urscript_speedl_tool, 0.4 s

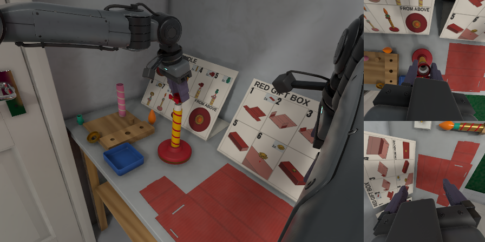R 264 243 293, 21 94 26, -43 33 -84, 94. L 17 299 617, 26 94 21, 62 0 -78, 34. Base. Camera 540, 4 54 84, 100 -7 0

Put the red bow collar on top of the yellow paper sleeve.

speedl(in_tool([0.000, 0.000, 0.000, 0.00, 0.00, 0.00]), a=5) # right
rq_move(0) # right
speedl(in_tool([-0.013, 0.001, 0.036, 0.00, 0.00, 0.00]), a=5) # left
rq_move(191) # left
set_base([0.000, 0.000, 0.000])
